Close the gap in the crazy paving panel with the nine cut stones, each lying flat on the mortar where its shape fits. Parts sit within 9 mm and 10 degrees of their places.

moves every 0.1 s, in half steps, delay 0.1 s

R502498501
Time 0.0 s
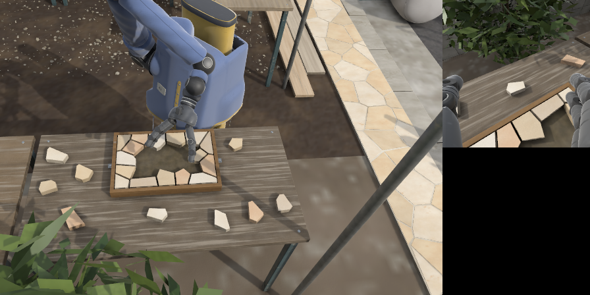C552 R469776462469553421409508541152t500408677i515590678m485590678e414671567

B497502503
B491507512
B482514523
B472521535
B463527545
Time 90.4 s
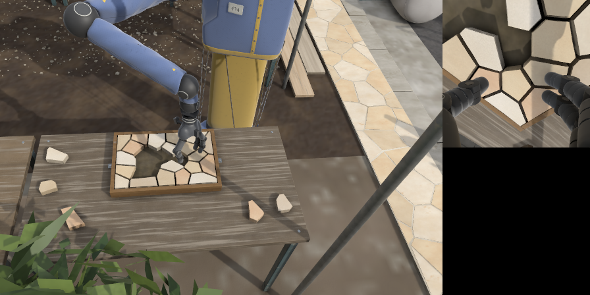C552 R487815488502598479570514571081t500447677i515551678m485551678e391688533

R561494461470524489500e523522477
R566496454473526486500
R574496445481528483500
R581498439492530479500
R588498433497532477500e553530462
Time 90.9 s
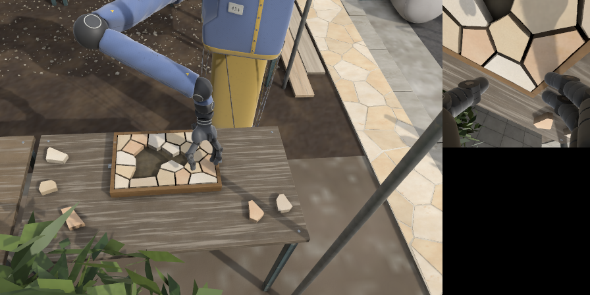C552 R502815476504591459584519551081t500447677i515551678m485551678e400694526

R588498433499532478500e559524460
R586500437504532480500e566524459
R584500438511530481500e567522461
R576502441517528486500
R567502446524524491500
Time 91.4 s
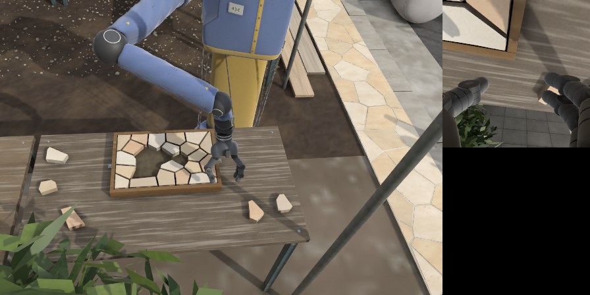C552 R526815457509591461598499522081t500447677i515551678m485551678e417700514

R565504450529524493500
R563504451532524496500
R562506453530524500500
R562506453529524504500
R567512451528526506500e636512463
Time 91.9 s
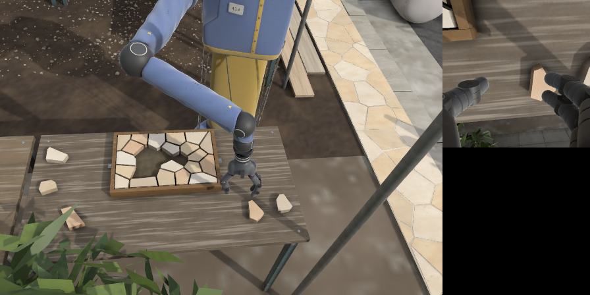C552 R542817445507599485600493499081t500447677i515551678m485551678e441703504

R571516448524528506500e644512469
R566524453515528505500e637500475
R553530462507522503500e611488485
R532530477501514503500e578486490
R513526490e544498495
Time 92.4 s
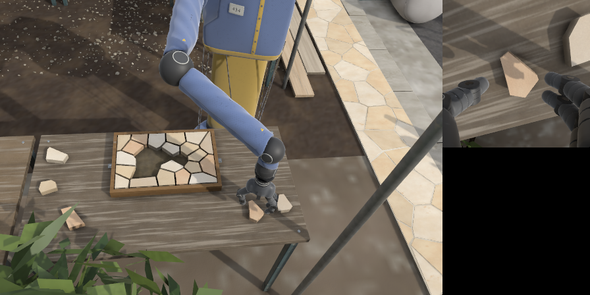C552 R557823434502600500597498477081t500447677i515551678m485551678e474703497

R503516499
hold
hold
hold
R502512501500510500500t500504500i500496500m500496500
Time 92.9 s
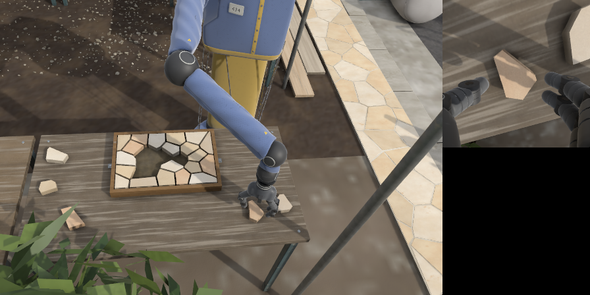C552 R559827432501600500597499474081t500447677i515551678m485551678e479703496

R503524499500516500500t500505500i500495500m500495500
R502528501500512500500t500505500i500495500m500495500
R502520501t500505500i500495500m500495500
R501512503t500505500i500495500m500495500
Rt500505500i500495500m500495500
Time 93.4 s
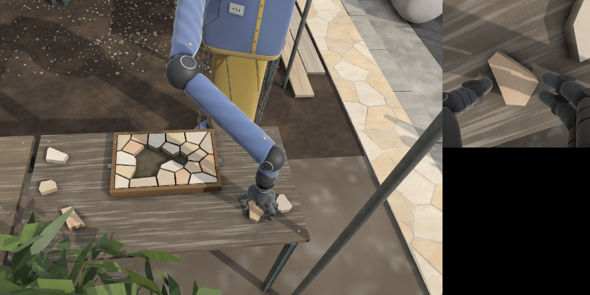C552 R559833432501600500594499467070t500453677i515546678m485546678e480707497

Rt500505500i500495500m500495500
Rt500505500i500495500m500495500
Rt500505500i500495500m500495500
Rt500501500i500501500m500495500
Ri500501500m500494500
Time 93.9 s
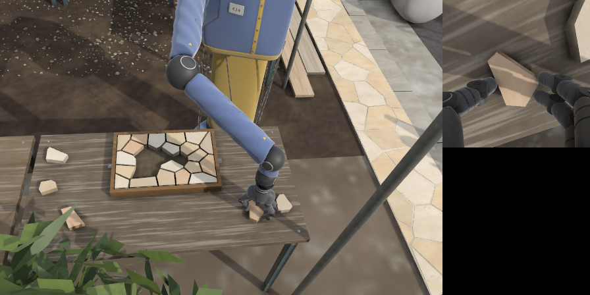C552 R559833432501600500594499467057t500460677i515540678m485539678e480707497

Rt500501500i500499500m500499500
Rt500509499i500492499m500495499
Rt500517496i500487498m500489497
Rt500521494i500484497m500485496
hold
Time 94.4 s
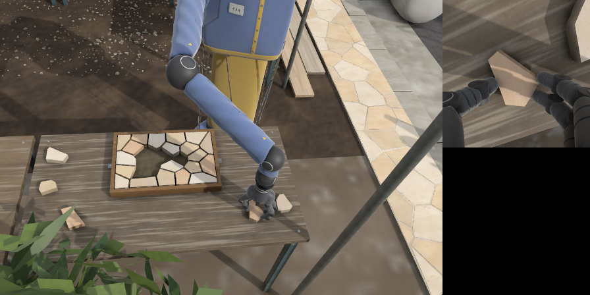C552 R558833432501600500594499467053t500462676i515540678m485536678e480707497

Rt500520494i500483496m500484496
Rt500519495i500482496
R501494503
R498474506t500519495
R490454509500496500500
R466446522502484501500t500515496i500485497m500488497
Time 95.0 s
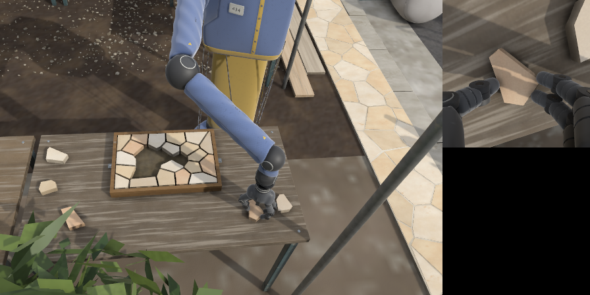C552 R558831432501600500594499467041t500469675i515536677m485531677e479706497

R444450534502472501500t500511498i500490499m500490499
R425458542504466502500t500508499i500492499m500491499e424458509
R433472539504470502500t500494506i500502504m500503504e439468506
R467486521t500493506i500503504m500503504e473486501
Rt500496504i500501503m500502503e501500498
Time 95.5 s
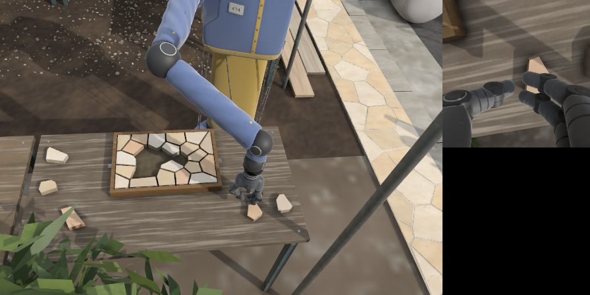C552 R546821439500600501599500486006t500487671i515517674m485514674e462696498

R506498502t500502501i500496501m500497501
Rt500504500i500495500m500496500
Rt500505500i500494500m500495500
Rt500505500i500494500m500495500
Rt500504500i500494500m500495500
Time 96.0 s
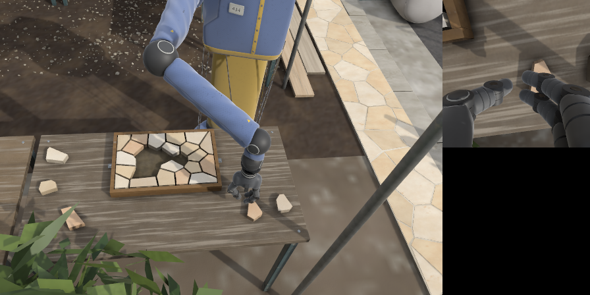C552 R543820441500600502599500490009t500484676i515516678m485515678e461695498

Rt500489500i500509500m500510500
Rt500480500i500519500m500520500
Rt500477500i500524500m500524500
Rt500473500i500527500m500528500
Rt500472500i500527500m500528500
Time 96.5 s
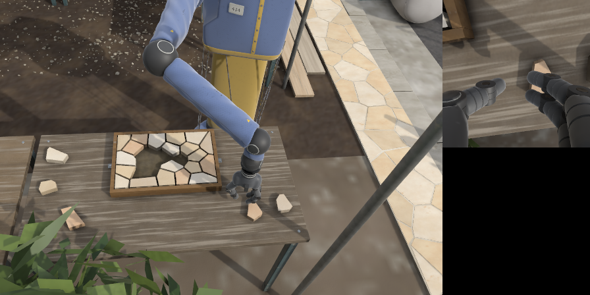C552 R543820441500600502599500490037t500469677i515529679m485529678e461695498

Rt500476500i500524500m500524500
Ri500515499
hold
hold
hold
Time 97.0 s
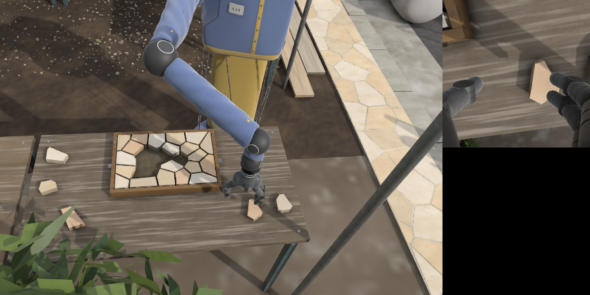C552 R543820441500600502599500490098t500439677i515559678m485559678e461695498

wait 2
R506494501498504499500t500507500i500495500m500496500
R512490497494510499500
R517488496488516497500t500505500i500495500m500496500
R521492496483518495500i500496500m500496500
R521496496478520490500
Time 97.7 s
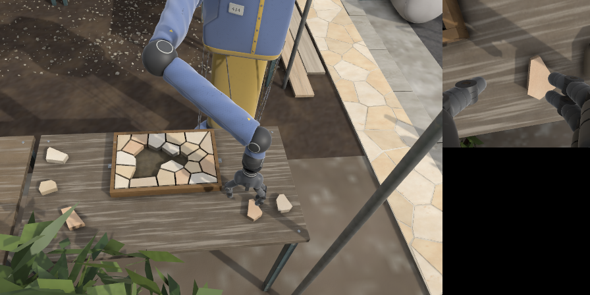C552 R545819440501600499599499485091t500443677i515557678m485557678e460695498

R525498493476524490500t500501500
R528502490488528493500t500500499i500498500m500498500
R533506488502528496500t500505500i500495500m500495500
R533508484515528500500t500501500i500500501m500499500
R531512485523526503500i500502500m500501500e584514486
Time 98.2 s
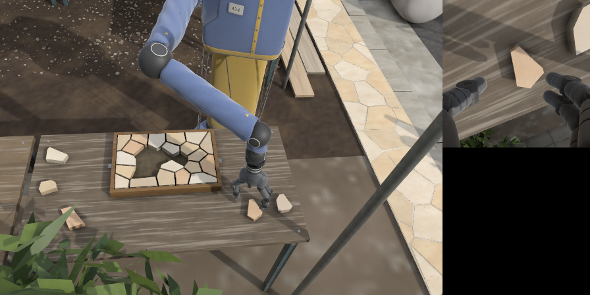C552 R551819437505599484593490465086t500444676i515553678m485554678e459699499

R524520489522522505500i500502500e588508488
R521524492515518505500e580498491
R515526496507512503500
R507524499
R501518503
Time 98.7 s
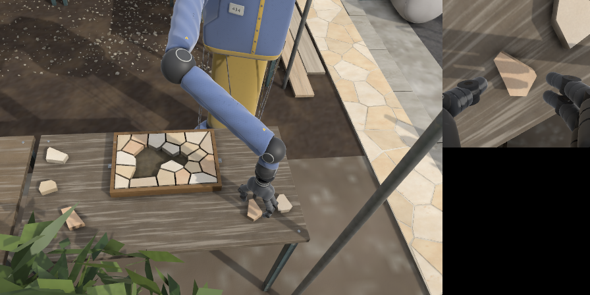C552 R557825434501600500584499445085t500446677i515553678m485553678e477701496

hold
hold
hold
R502512501t500504500i500496500m500496500
R501526503t500505500i500495500m500495500
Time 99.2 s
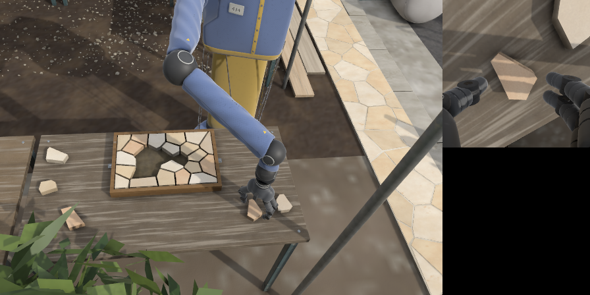C552 R557828434500600500584500445085t500446677i515553678m485553678e478702496

R501528503t500505500i500495500
R501520503t500505500i500495500m500495500
R503512503t500505500i500495500m500495500
Rt500505500i500495500m500495500
Rt500505500i500495500m500495500
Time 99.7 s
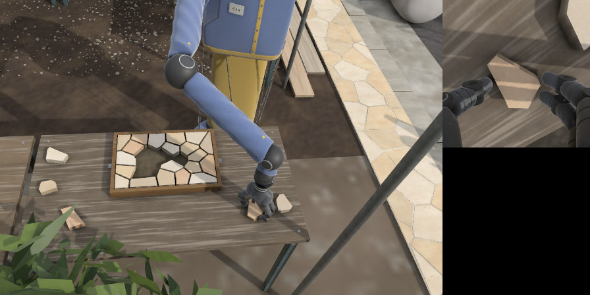C552 R557834434500600500584500445071t500453677i515546678m485547678e478706497

Rt500505500i500495500m500495500
Rt500505500i500495500m500495500
Rt500505500i500495500m500495500
Rt500500499i500500499m500494500
Rt500504499i500497499m500497499
Rt500512497i500491498m500492498
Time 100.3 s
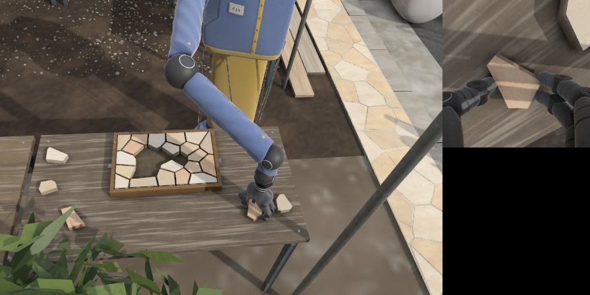C552 R557834434500600500584500445059t500459677i515541678m485540678e478706497

Rt500520496i500485498m500487497
Rt500520495i500484497m500486497
Rt500520495i500483497m500485497
hold
hold
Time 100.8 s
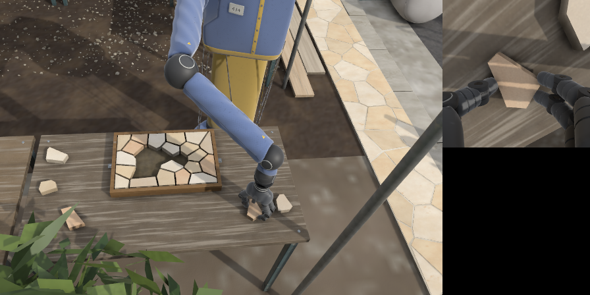C552 R557834434500600500584500445054t500462676i515540678m485537678e478707497

R497474503
R488450508500494500500
R465440520500482500500e456452501
R444450534502472501500t500513497i500487498m500488498
R430460541503466499500t500509499i500490499m500490499
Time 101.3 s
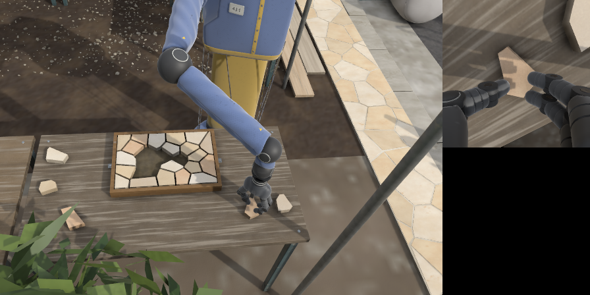C552 R554826435500600500587499450023t500479672i515525675m485525675e473701497

R439474535504470500500t500493505i500503503m500503503
R468488519504484500500t500493506i500502504m500502504
Rt500496505i500501503m500501503
Ri500497501m500497501
R503498503500500500500t500505500i500495500m500495500
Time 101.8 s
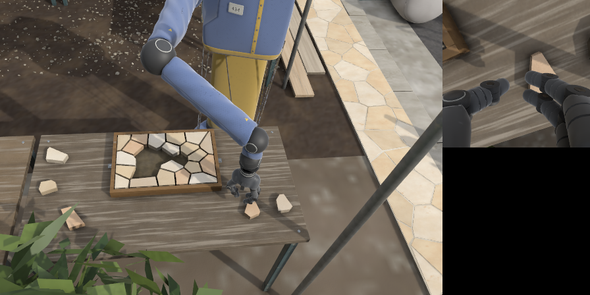C552 R543821442501600502595499468019t500479677i515521678m485521678e460694498

Rt500490500i500508500m500509500
R499496502t500480500i500518500m500519500
Rt500475500i500523500m500526500
Rt500473500i500526500m500526500
Rt500474499i500527499m500526499
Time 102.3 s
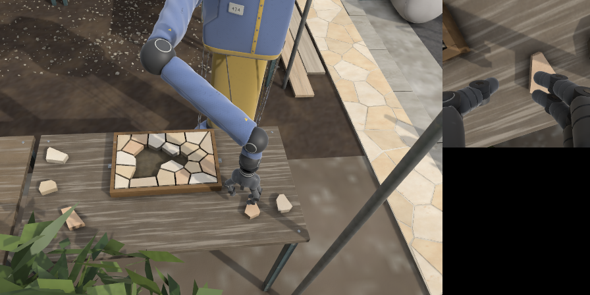C552 R542821442501600502595499468057t500459677i515538679m485540679e459694498

hold
hold
Rm500504500
Ri500501500
hold
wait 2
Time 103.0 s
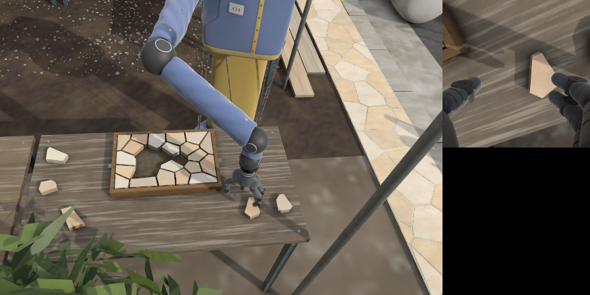C552 R543821442501600502595499468102t500437676i515562678m485562678e459694498

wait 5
R503498503
hold
hold
R502498501
Rt500505500i500495500m500496500
R507494499496506500500t500506500i500494500m500495500
R514488497492512499500i500494500m500495500
R519488495486516496500i500496500m500495500
R522492494483518495500m500496500
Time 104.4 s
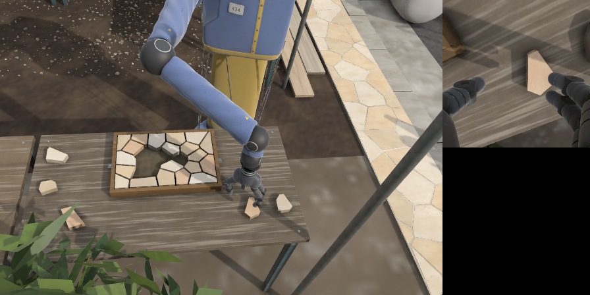C552 R544820441502600498593497462091t500442676i515556678m485557678e459694498

R527498492482524492500t500502500
R533502490486528492500t500498500m500499500
R536508487501528498500t500503500i500496500m500496500
R534512487516526503500t500501500i500499500m500499500
R532518486522524505500t500505500i500497500m500498500
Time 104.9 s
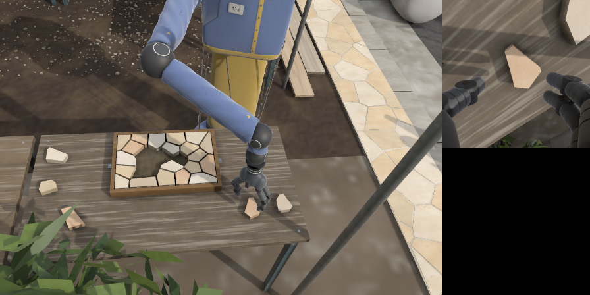C552 R552821438504599490582491443086t500443676i515553678m485553678e459698498

R526524490517520505500t500501500i500501500m500501500
R517528496509514504500
R507526499e529516499
R502516501e516510498
hold
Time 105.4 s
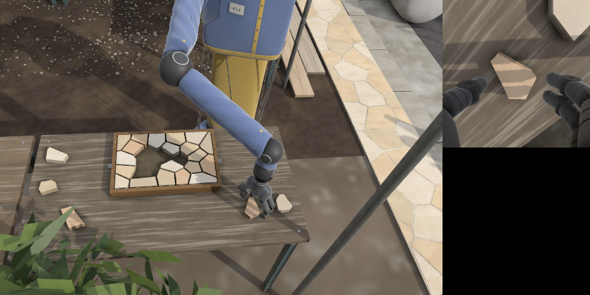C552 R556827436501600500574500432085t500445676i515553678m485553678e474704497

R501500503
hold
R501500503t500505500i500495500m500496500
R502512501m500495500
R502524501t500505500i500495500m500495500
R503526503t500505500i500495500m500495500
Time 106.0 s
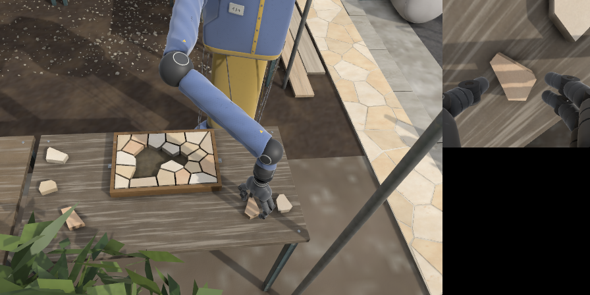C552 R556829436500600500574500433078t500449676i515550678m485550678e474705497

R503520503t500505500i500495500m500495500
R502510501t500505500i500495500m500495500
Rt500505500i500495500m500495500
Rt500505500i500495500m500495500
Rt500505500i500495500m500495500
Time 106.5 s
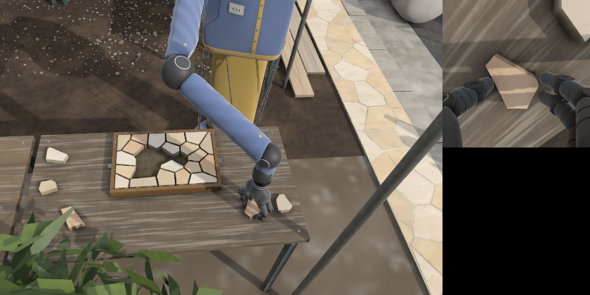C552 R556834436500600500574500433066t500455676i515544678m485544678e475708497

Rt500499500i500495500m500495500
Ri500500501m500495500
Rt500501500m500499500
R501498503t500510499i500495499m500496499
Rt500518497i500488498m500491498
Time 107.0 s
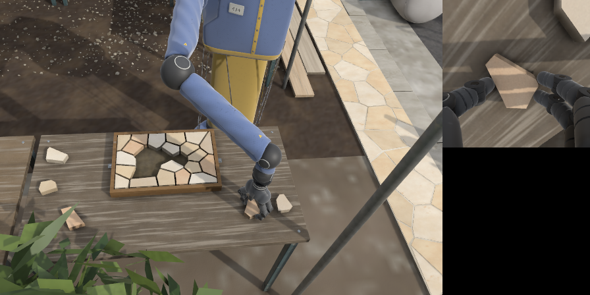C552 R556834436500600500574500433060t500456676i515540678m485538678e475708497

Rt500521495i500485497m500486497
Ri500485497m500486497
Rt500520495i500482496m500484496
hold
Rm500485497
R501494503
R498474504500498500500
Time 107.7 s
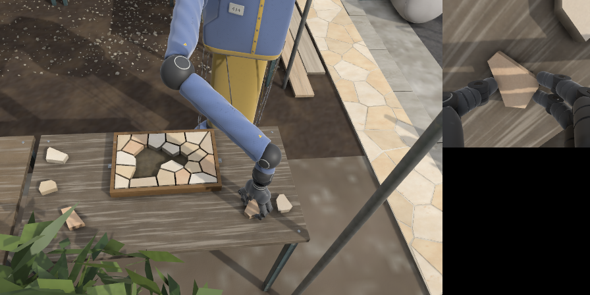C552 R556834436501600500574500433053t500461676i515539678m485536678e475708497

R490450509500494500500
R468442519500482500500
R448448530502472501500e440458507
R434460537503464499500e431458507
R431468538504462500500
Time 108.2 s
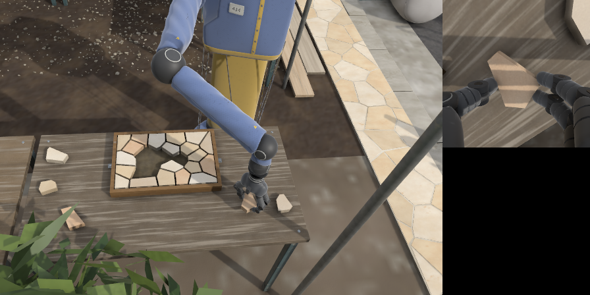C552 R549824439501600500581499442053t500461676i515539678m485536678e466701497

R430476540504460500500
R430478540504460500500
R430482541504460500500
R430482540503462499500e437470520
R432486540503460497500
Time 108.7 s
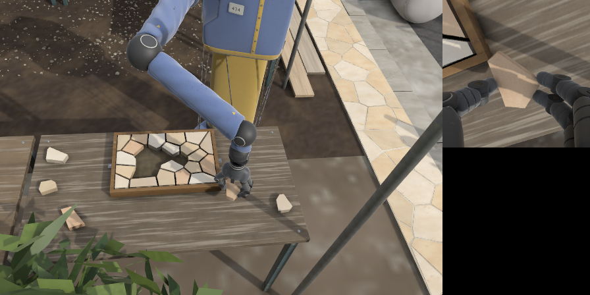C552 R531818449501600503597500474053t500461676i515539678m485536678e446692502

R430486540505460498500
R430488540504460500500
R431488538503462499500
R430488540503462497500e444478528
R430488540503462497500e443476530
